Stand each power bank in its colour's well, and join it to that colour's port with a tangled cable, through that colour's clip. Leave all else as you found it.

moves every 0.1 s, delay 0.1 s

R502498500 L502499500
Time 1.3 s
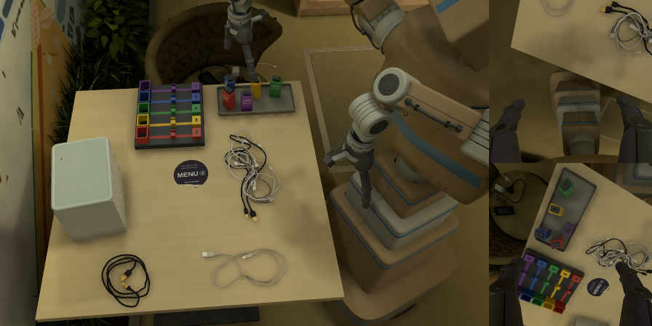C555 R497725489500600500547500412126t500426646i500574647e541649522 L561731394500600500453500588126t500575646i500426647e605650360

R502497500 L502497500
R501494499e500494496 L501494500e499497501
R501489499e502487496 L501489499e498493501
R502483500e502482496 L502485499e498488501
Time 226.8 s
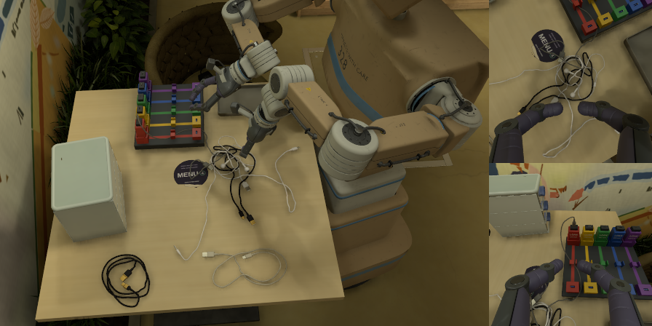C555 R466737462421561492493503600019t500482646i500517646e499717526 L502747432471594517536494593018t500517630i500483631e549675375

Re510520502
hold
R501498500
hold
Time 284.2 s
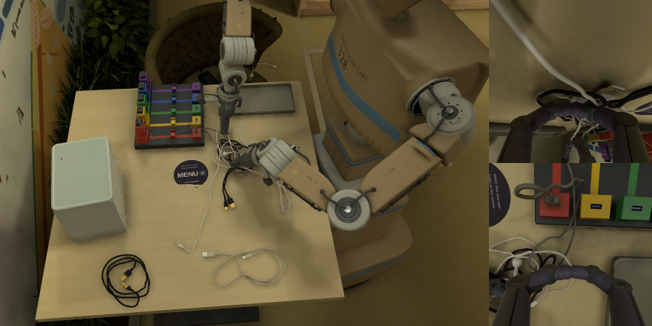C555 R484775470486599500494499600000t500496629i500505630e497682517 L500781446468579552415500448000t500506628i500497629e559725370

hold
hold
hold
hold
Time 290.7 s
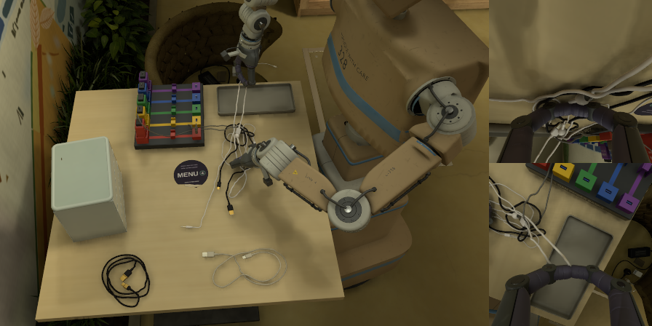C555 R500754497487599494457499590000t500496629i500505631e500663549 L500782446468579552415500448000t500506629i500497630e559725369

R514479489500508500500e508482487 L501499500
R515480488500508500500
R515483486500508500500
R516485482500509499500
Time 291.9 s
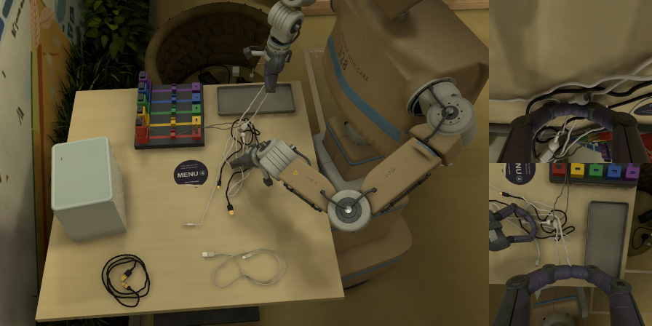C555 R517737475486599500494499600000t500496629i500505631e511647523 L500782446468579552415500448000t500506629i500497630e559725370

hold
hold
hold
hold
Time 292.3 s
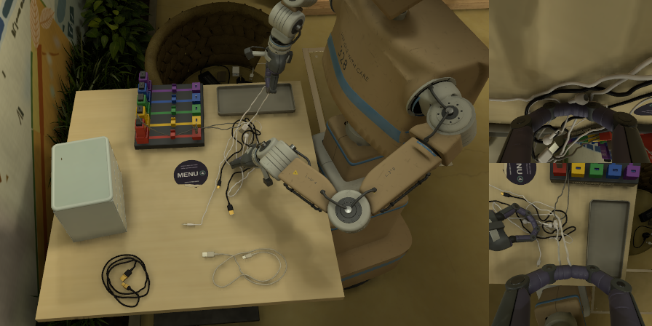C555 R517737475486599500494500600000t500496629i500505631e511647523 L500782446468579552415500448000t500506629i500497630e559725369

R501499501
hold
hold
hold
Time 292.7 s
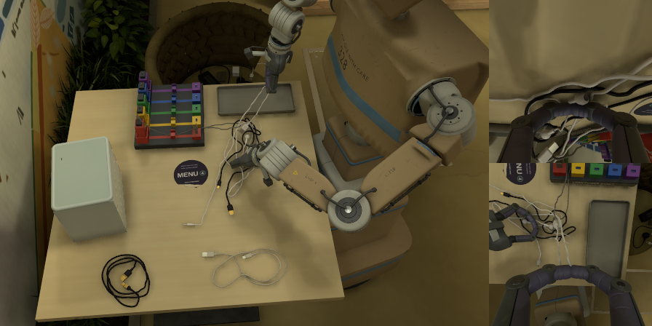C555 R517737475486599500494500600000t500496629i500505631e511648523 L500782446468579552415500448000t500506629i500497630e559725369

hold
R500500502501492499500
R500500503502483499500
R500501504502473499500
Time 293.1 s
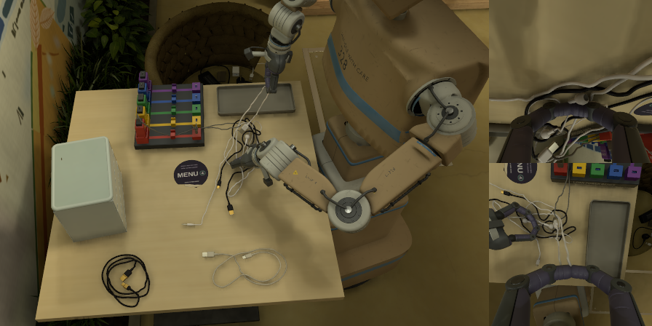C555 R517737475487599500489499599000t500496629i500505631e510648523 L500782446468579552415500448000t500506629i500497630e559725369

R499502505502465498500e496501511
R498502506503461497500e496501512
R499502506503461498500e496502510
R499502505502461498500e496504509 Lt500479482i500532469
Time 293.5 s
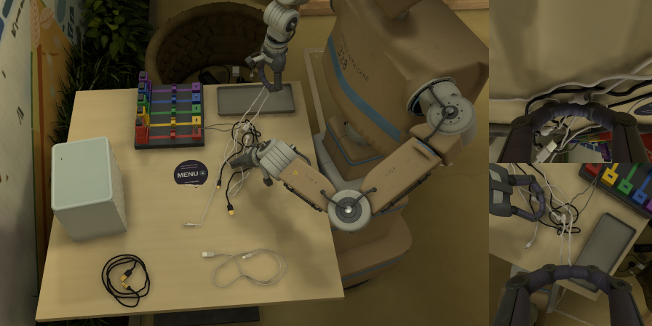C555 R516738477490600498444497583000t500496629i500505631e509648527 L500782446468579552415500448000t500506629i500497630e559725369

R499503504503462497500e496503507 Lt500480484i500530473
R498504504503461497500 Lt500478481i500532468
R498504503503461498500 Lt500476479i500534464
R498505503502463498500 Lt500477480i500533466
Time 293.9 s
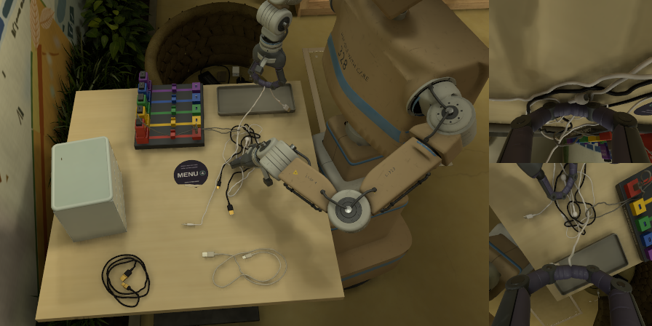C555 R516740479495600498410497544000t500496629i500505631e508649530 L500782446468579552415500448000t500506630i500497630e559725369

R499507503502466498500
R498511504502476499500 Lt500477479i500534464
R498515505501487500500
R498519508
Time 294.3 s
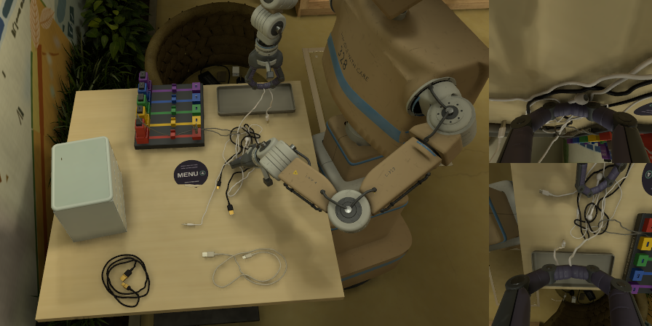C555 R514744481500600500400500491000t500496629i500505631e506651530 L500782446468579552415500448000t500506629i500497630e559725369

R497520510
R497522514
R497523517
R496523519
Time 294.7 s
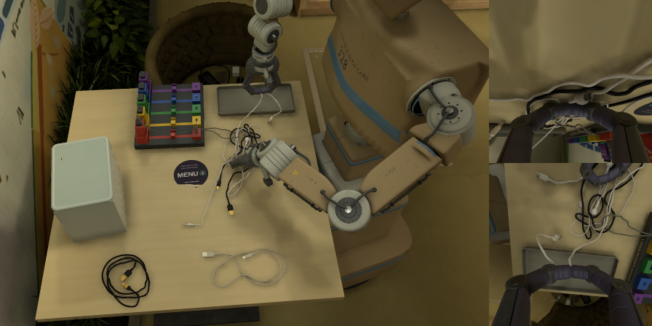C555 R513754485500600500401500486000t500496629i500505631e503657531 L500782446468579552415500448000t500506629i500497630e559725369

R497522519e492514511
R498523516e493515507
R498523513e493517505
R498523512
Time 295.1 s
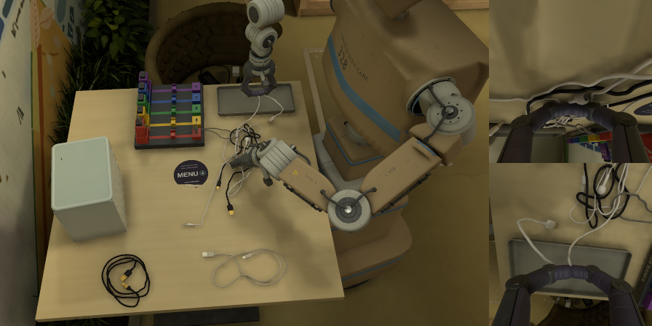C555 R511764493500600500401500486000t500496629i500505631e499664536 L500782446468579552415500448000t500506629i500497630e559725369

R499522511
R500518508
R500512506
R500506503
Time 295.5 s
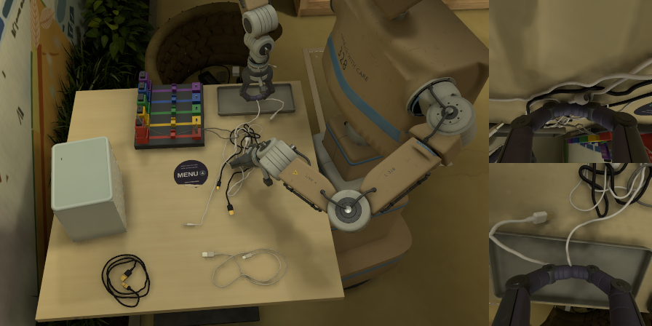C555 R510774497500600500401500486000t500496629i500505631e496672537 L500782446468579552415500448000t500506629i500497630e559725369

Lt500479482i500532469
Lt500482485i500529475
Lt500484488i500525480
Lt500488491i500520485
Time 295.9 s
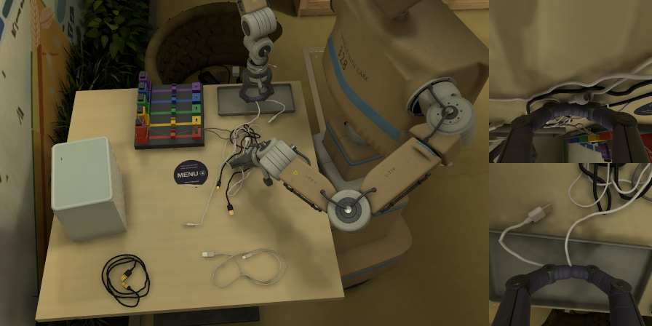C555 R510776498500600500401500486000t500496629i500505631e496673538 L500782446468579552415500448000t500506630i500497630e559725369

Lt500486489i500523482
Lt500483487i500526478
R501498499 Lt500481484i500529474
Lt500479482i500531470
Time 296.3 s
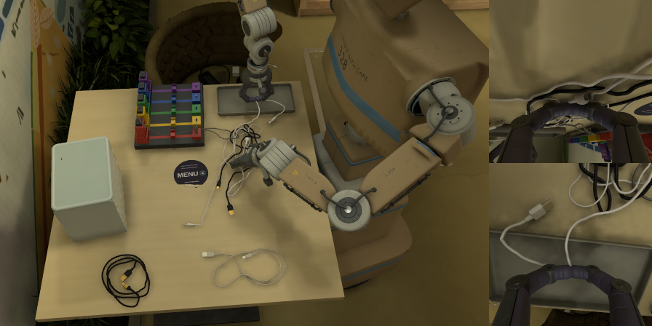C555 R510776498500600500401500486000t500496629i500505631e496673538 L500782446468579552415500448000t500506630i500497630e559725369

Lt500477480i500533466
Lt500476479i500534464
hold
Rt500518483i500471472 L501498500
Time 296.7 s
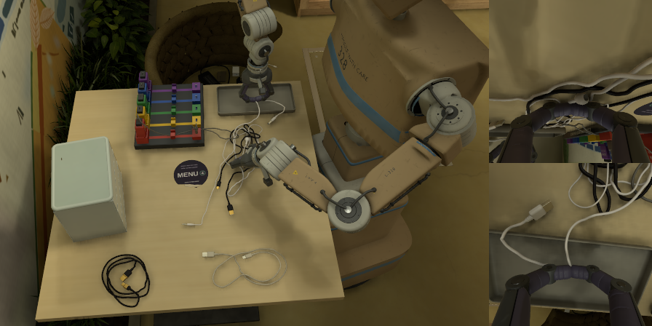C555 R510776498500600500401500486000t500496629i500505631e496673538 L500782446468579552415500448000t500506629i500497630e559725369

Rt500505493i500487487 L502495498
Rt500488501i500509498 L503489496t500479482i500532469
Rt500482502i500518501 L504483495t500482485i500529475
Rt500480503i500521502 L505474495t500484488i500525480
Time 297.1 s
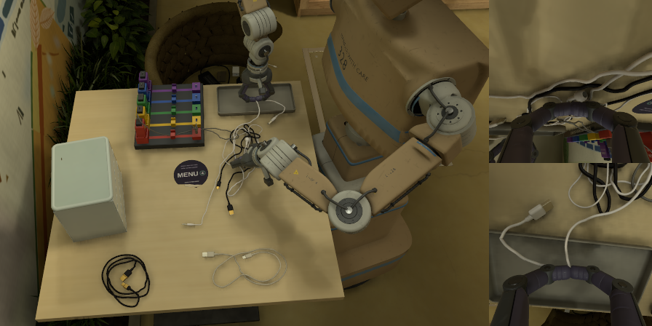C555 R510776498500600500401500486000t500493627i500505628e496673538 L500780445468579552415500448000t500506630i500497630e559724368

Rt500489501i500514502 L504464495t500483487i500526478
Rt500497500i500505501 L504462495t500485489i500522482
L504467496t500483487i500524479
R501498500t500501500 L503477497t500481485i500527476
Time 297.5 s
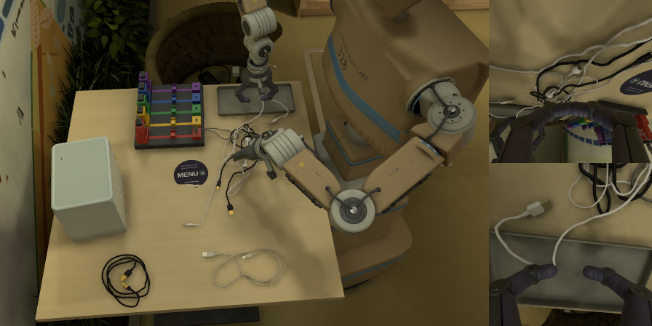C555 R510776498500600500401500486032t500475630i500524631e496673538 L502767443467579552415500448000t500506630i500497630e558717365

R501496500500499500500 L502490499t500482485i500526475
R501491500 Lt500485488i500522480
R501484500 Lt500488490i500518484
R501476500 Lt500490491i500516486
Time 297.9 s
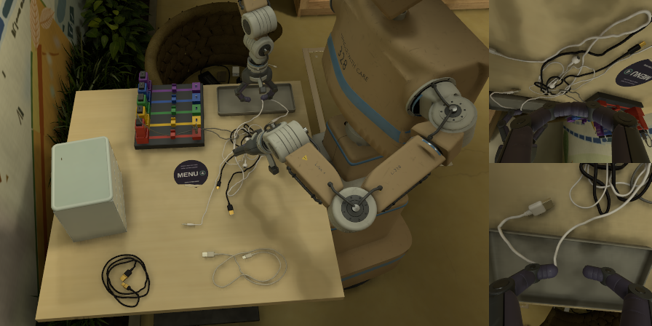C555 R510774498500600500401500485031t500476630i500523631e496672538 L502761442468579552415500448000t500506630i500497630e557714364

R501468500 Lt500493493i500513489
R501466500 Lt500497496i500507494
R501471501 Lt500501499i500501498
R502480500 Lt500503500i500497500
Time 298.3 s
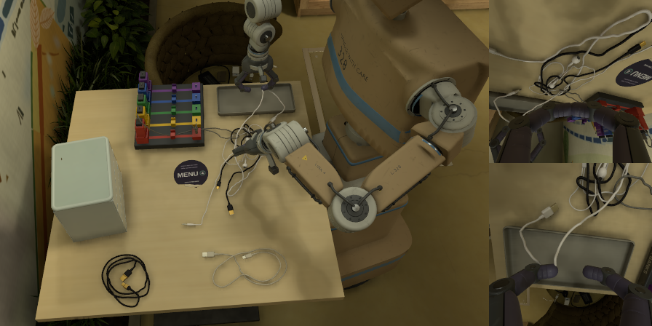C555 R510764498499600500401499485031t500476630i500523631e500663542 L502761442468579552415500448000t500507628i500496629e557714364

R501491500
hold
R501499500 Lt500490494i500514490
Lt500481486i500526477
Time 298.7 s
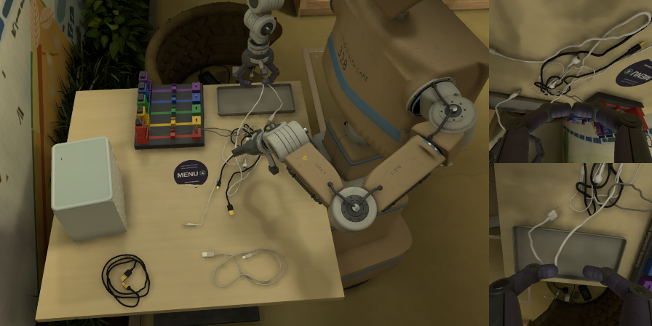C555 R510757498500600500401500485031t500476630i500523631e501660543 L502761442468579552415500448000t500510628i500494629e557714364

L501498500t500501502i500497503
Lt500503503i500496504
L501498500
L501498500
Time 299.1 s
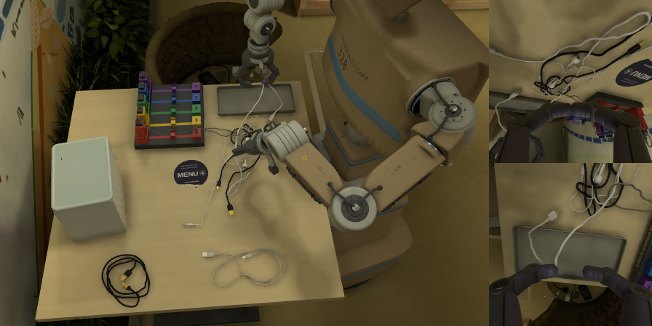C555 R510757498500600500401500485031t500476630i500523631e501660543 L502761442468579552415500448000t500508628i500495628e557714364

Lt500499500
L501498500t500501499i500501498
Lt500491493i500516487
Lt500482485i500527474
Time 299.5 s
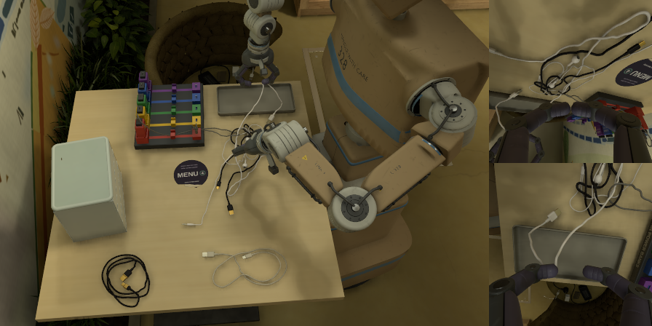C555 R510757498500600500401500485031t500476630i500523631e501660543 L502761442468579552415500448000t500509629i500492630e557714364

Lt500479482i500529470
Lt500484487i500524477
Lt500488491i500521483
Lt500492493i500516487
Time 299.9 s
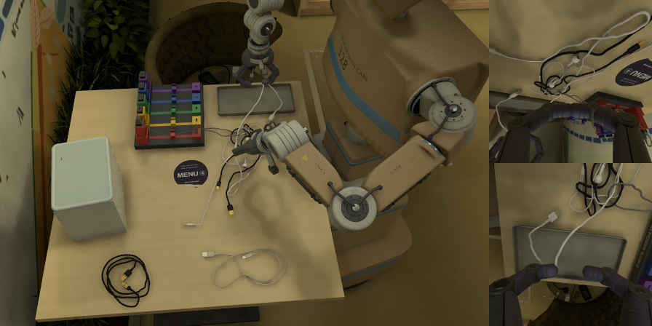C555 R510757498500600500401500485031t500476630i500523631e501660543 L502761442468579552415500448000t500506626i500496627e557714364

R501500499 Lt500496496i500511492
R502502494e500499491 Lt500499498i500505496
R503503488 Lt500503501i500499500
R504505483 Lt500506503i500494503
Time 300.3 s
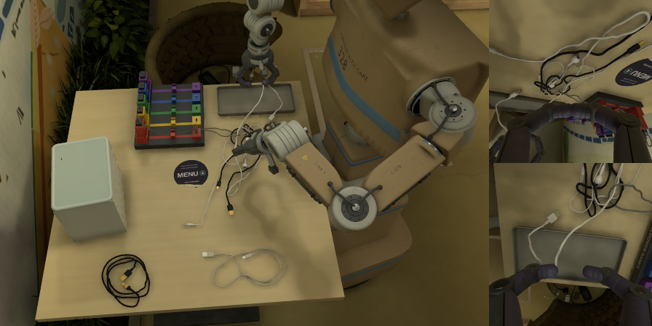C555 R510758497500600500401500485031t500476630i500523631e501660542 L502761442468579552415500448000t500508626i500496627e557714364

R504507481 Lt500505502
R504507481 Lt500500501i500499500
R503508486 Lt500487492i500517488
R502511494 Lt500478484i500529474
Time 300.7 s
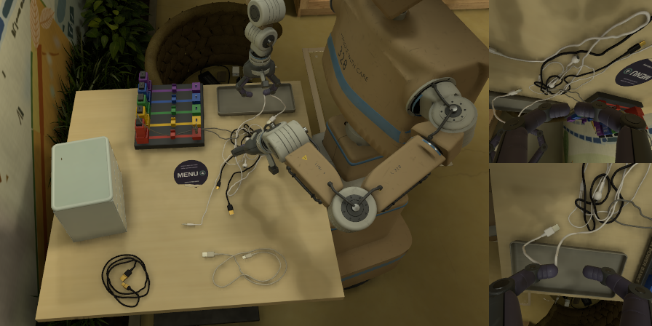C555 R511761489500600500401500485031t500476630i500523631e500662533 L502761442468579552415500448005t500513628i500492629e557714364

R501514503 Lt500480483i500528473
R500515509 Lt500484488i500524478
R500515512 Lt500488490i500521482
R500516513 Lt500503504i500496504
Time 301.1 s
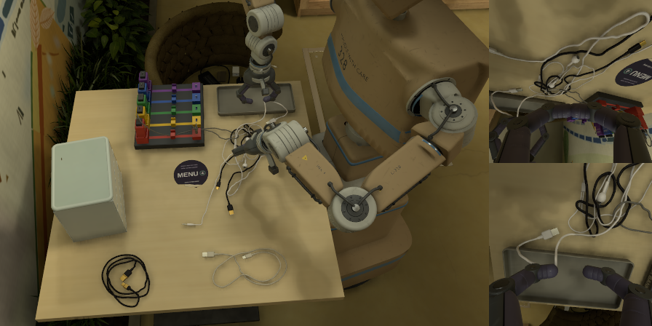C555 R511767488500600500401500485031t500476630i500523631e499666531 L502761442468579552415500448000t500507626i500496626e557714364

R500515511 Li500495504
R501513510 Lt500504503
R501508507 Lt500504500i500497500
R501503504 Lt500492492i500514488
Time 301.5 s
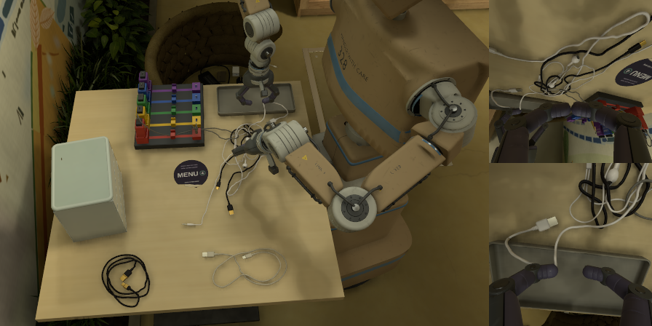C555 R511774494500600500401500485031t500476630i500523631e497672534 L502761442468579552415500448001t500510629i500492630e557714364

Lt500482484i500527474
R501499500 Lt500479482i500529471
Lt500484488i500524478
Lt500487492i500520484
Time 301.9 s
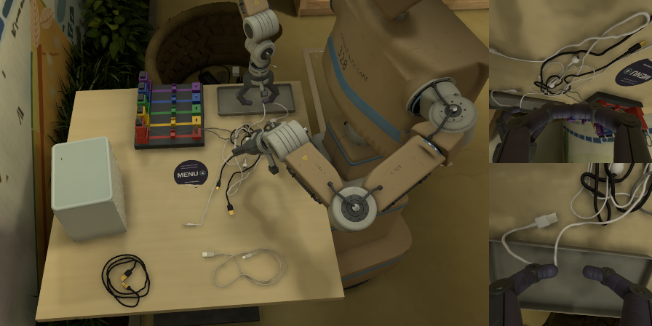C555 R511776494500600500401500485031t500476630i500523631e496673534 L502761442468579552415500448000t500507625i500496626e557714364

Lt500491494i500516488
Lt500495496i500511492
Lt500499499i500506496
Rt500495500i500505500 Lt500502501i500500499
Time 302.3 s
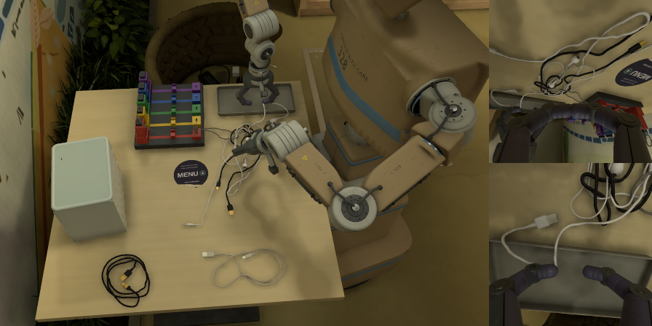C555 R511776494500600500401500485031t500476630i500523631e496673534 L502761442468579552415500448000t500507626i500496626e557714364

Rt500489503i500512504 Lt500506503i500494503
Rt500489504 Li500493503
Lt500501500i500499500
Rt500497502 Lt500488492i500516488
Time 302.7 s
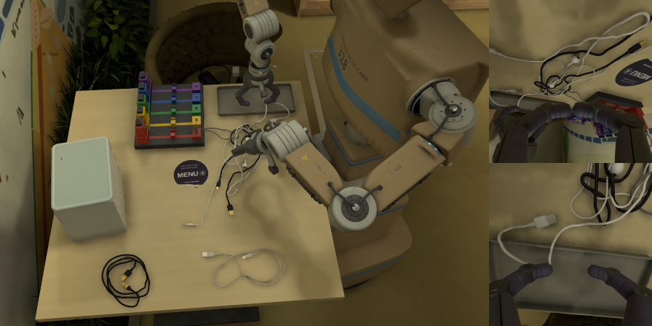C555 R511776494500600500401500485045t500469632i500530633e496673534 L502761442468579552415500448001t500511628i500493627e557714364

Lt500479483i500528473
Lt500480484i500527475
Lt500485489i500523480
Lt500489492i500519485
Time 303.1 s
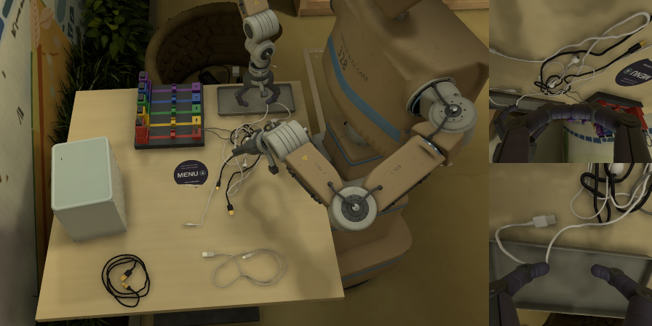C555 R511776494500600500401500485054t500464635i500535635e496673534 L502761442468579552415500448000t500507624i500495625e557714364

R504499500 Lt500492494i500515488
R507499500 Lt500496497i500510493
R508499500 Lt500500499i500504497
R509498500 Lt500503501i500499500
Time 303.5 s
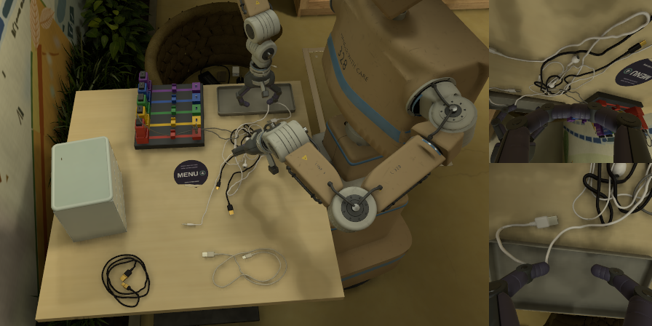C555 R512776494500600500401500485054t500464635i500535635e496673534 L502761442468579552415500448000t500507625i500496626e557714364

R508495500 Lt500507504i500492504
R507490500 Lt500506503
R505483499 Lt500499500i500500501
R503478498 Lt500486492i500518487
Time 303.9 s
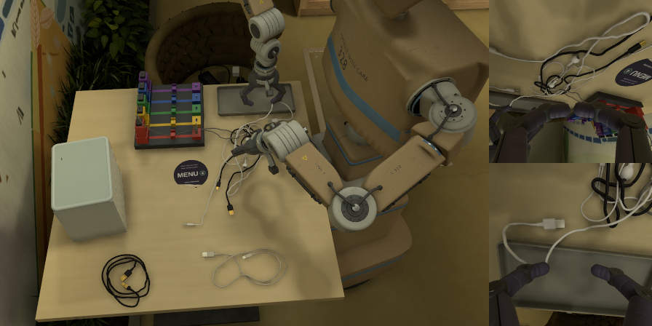C555 R515774494500600500401500485054t500464635i500535635e497671532 L502761442468579552415500448003t500512628i500492627e557714364

R502478498e506482503 Lt500478483i500530472
R502483498 Lt500481485i500527474
R502490499 Lt500485489i500523480
R501496500 L501499500t500489492i500519485
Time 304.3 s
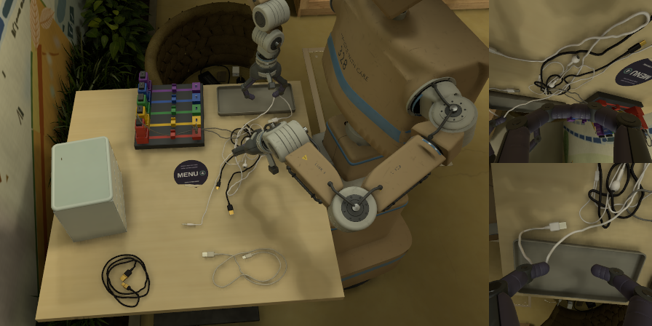C555 R516765493499600500401499485054t500464635i500535635e499664533 L502761442468579552415500448000t500507625i500495625e557714364

Lt500492494i500515488
Lt500496497i500510493
Lt500500499i500505497
Lt500503501i500499500
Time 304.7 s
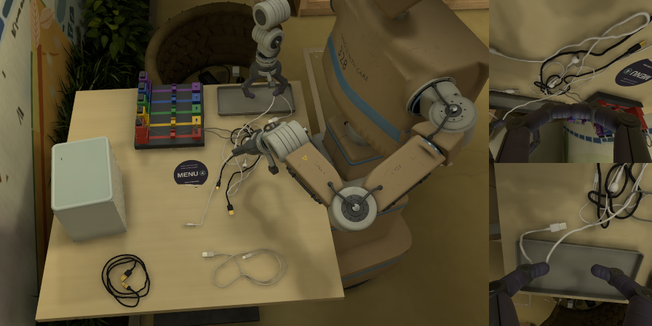C555 R516765493500600500401500485054t500464635i500535635e499664534 L502761442468579552415500448000t500507625i500496626e557714364

Lt500507503i500493503
Rt500496504i500505504 Li500492504
Rt500484510i500516510 Lt500502502i500496503
Rt500473511i500526512 Lt500499501i500500501
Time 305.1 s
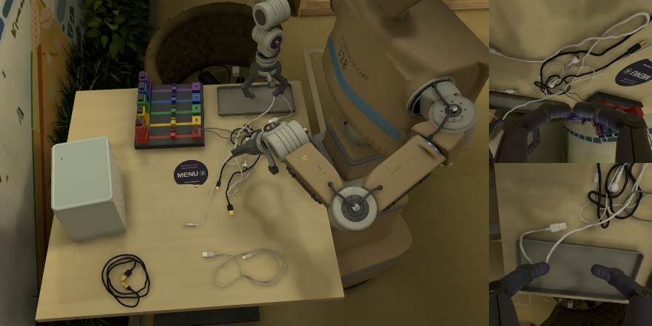C555 R516765493500600500401500485056t500463636i500536636e499664534 L502761442468579552415500448006t500513628i500491628e557714364

Rt500472507i500531507 Lt500497501i500502500
Rt500477501i500523502 Li500503500
Rt500487499 Lt500498500
Lt500498500i500502500
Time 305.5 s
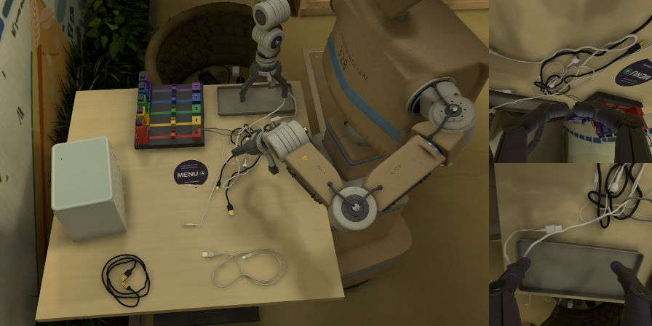C555 R516765493500600500401500485122t500431647i500570647e499664534 L502761442468579552415500448004t500511629i500491629e557714364

Li500502500
Lt500498500
Lt500490494i500515491
Lt500482486i500526478
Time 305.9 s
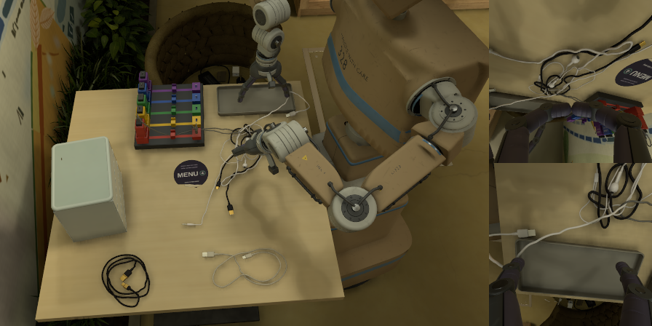C555 R516765493500600500401500485126t500426646i500574647e499664534 L502761442468579552415500448000t500509629i500493629e557714364

Lt500478481i500530469
R501498500 L502499500t500482486i500526476
R499495495500500501500 L505500501500502500500t500486489i500522481
R496492490500500503500 L509501503500505500500t500490492i500517486
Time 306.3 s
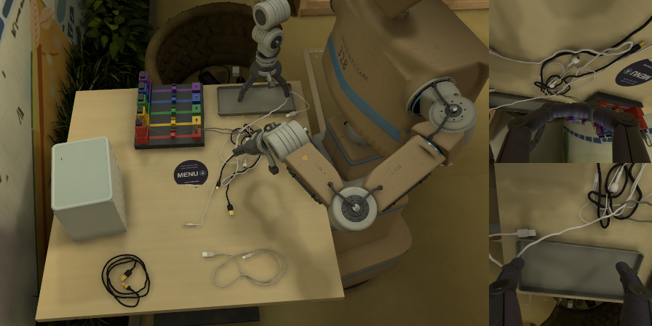C555 R516764493500600500401500485126t500426646i500574647e499663534 L503761442468579553414500448000t500506627i500496628e557714364

R493489485500500504500 L515503505499509500500t500494495i500512491
R492487483499500504500 L521506507499512499500t500498497i500506495
R491486482499500504500 L523507508499513499500t500502500i500500499
R491487482500500505500 L524506508498514499500t500504501i500495501
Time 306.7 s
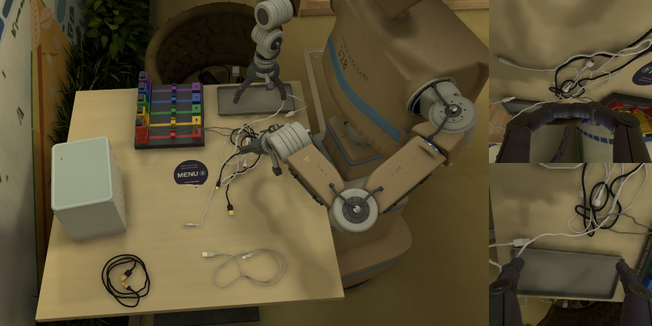C555 R512760486494600500401494485126t500425646i500574647e501660529 L510763444476580556408500461000t500508627i500496628e558715364

R492490481500500504500 L525506508498515500500
R492494481 L524506508499514500500i500497501
R492498481499500501500 L523507509499514499500t500490494i500514490
R492501482 L520506508499512499500t500481486i500527477e496496503
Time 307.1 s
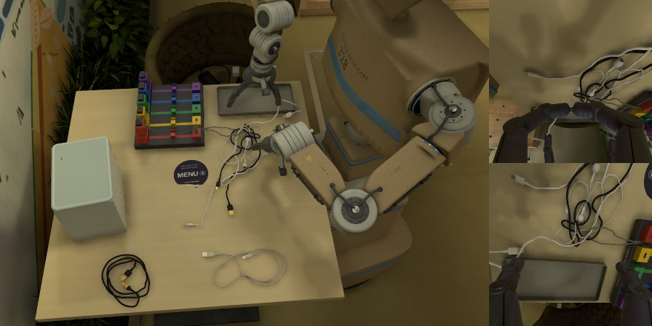C555 R508757478490600500402490485126t500425646i500574647e504658523 L520767447489581558402499481002t500511628i500492629e558716364

R492502483 L516503506499509499500t500479482i500529471e497493500
R493502484 L511501503499506500500t500484488i500524479e497493500
R495504488500500501500 L505500502500503500500t500488491i500520484
R496507493 Lt500492494i500516488
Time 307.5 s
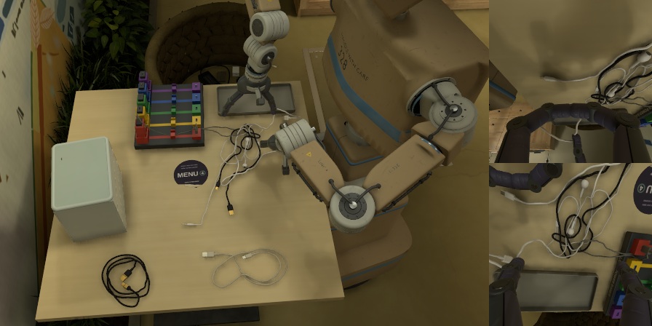C555 R504758470490599499402490485126t500425646i500574647e504660517 L526768449496582557400500494000t500506626i500495627e557714365

R497510500 L501499501t500495496i500511492
R499511505 L501499501t500499498i500505496
R499511507 Lt500503501i500499500
R499511507 Lt500506503i500494503
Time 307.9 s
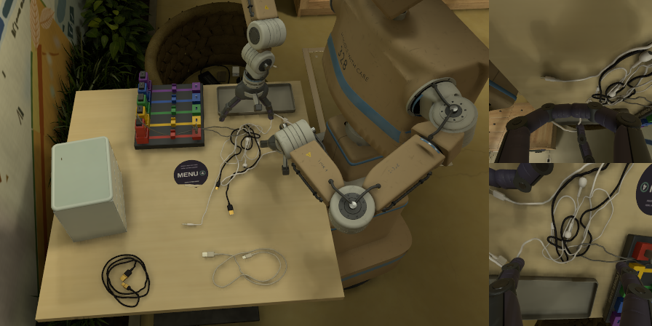C555 R503763470489599500402489485126t500425646i500574647e503663515 L526769450497582558400500494000t500508626i500496626e557714365

R500509505
R501507504 Lt500497498i500504497
Lt500485490i500521484
Lt500477482i500531471
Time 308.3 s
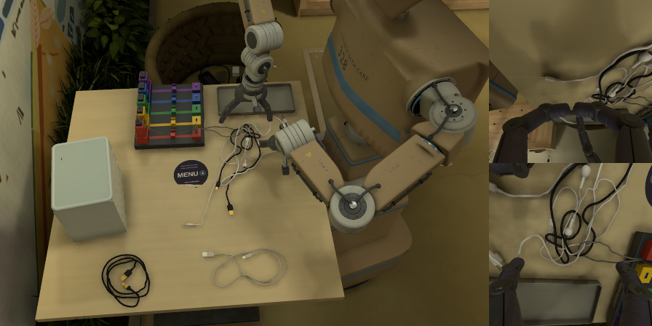C555 R502767472489599500402489485126t500425646i500574647e502666516 L526769450497582558400500494000t500509627i500494627e557714365

Lt500482486i500525477
Lt500486490i500522482
Lt500490492i500518486
Lt500494495i500513490
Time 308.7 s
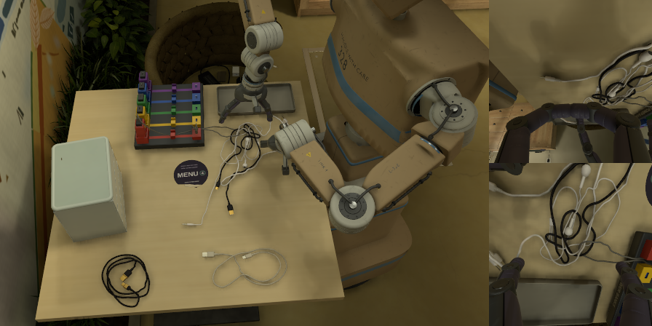C555 R502767472489599499402489485126t500425646i500574647e502667516 L526769450497582558400500494000t500506626i500495626e557714365

L501499501t500497498i500508495
L501500501t500501500i500502499
Lt500505502i500496502
Lt500506502i500494503
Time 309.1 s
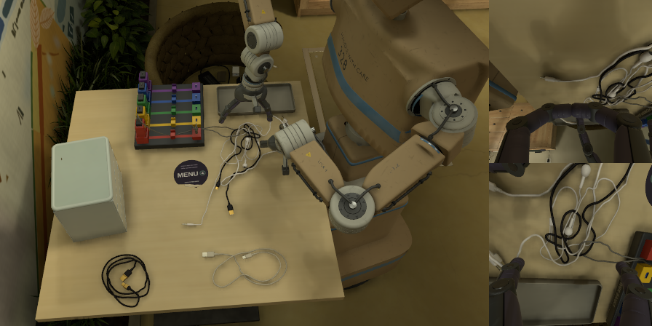C555 R502767472489599499402489485126t500425646i500574647e502667516 L526769450497582558400500494000t500508626i500496626e557714365

Lt500504502
Lt500491494i500512491
Lt500480486i500526477
Lt500477482i500530471
